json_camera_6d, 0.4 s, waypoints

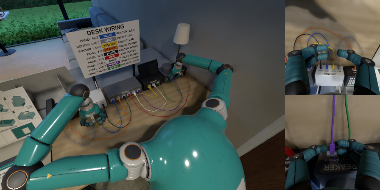R 274 -136 1125, -5 60 80, -89 33 -30, 22, tips 0 -21 129, 12 19 131, -12 18 130. L -247 151 678, 2 69 73, -88 36 -32, 20, tips 0 19 129, 12 -18 131, -12 -18 131. Base. Camera 754, -1 -69 -72
{"right": {"position": [0.274, -0.136, 1.125], "rotation": [0.444, 0.732, -0.517, -0.894, 0.331, -0.301], "gripper": 0.022, "thumb": [0.000, -0.021, 0.129], "index": [0.012, 0.019, 0.131], "middle": [-0.012, 0.018, 0.130]}, "left": {"position": [-0.247, 0.151, 0.678], "rotation": [0.482, 0.632, -0.608, -0.876, 0.360, -0.321], "gripper": 0.020, "thumb": [0.000, 0.019, 0.129], "index": [0.012, -0.018, 0.131], "middle": [-0.012, -0.018, 0.131]}, "base": [0.000, 0.000, 0.000]}

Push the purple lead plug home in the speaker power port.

{"right": {"position": [0.273, -0.134, 1.127], "rotation": [0.444, 0.728, -0.523, -0.881, 0.249, -0.402], "gripper": 0.023, "thumb": [0.000, -0.020, 0.129], "index": [0.012, 0.020, 0.131], "middle": [-0.012, 0.019, 0.132]}, "left": {"position": [-0.247, 0.150, 0.678], "rotation": [0.482, 0.631, -0.608, -0.876, 0.360, -0.321], "gripper": 0.021, "thumb": [0.000, 0.019, 0.129], "index": [0.012, -0.018, 0.131], "middle": [-0.012, -0.018, 0.131]}, "base": [0.000, 0.000, 0.000]}
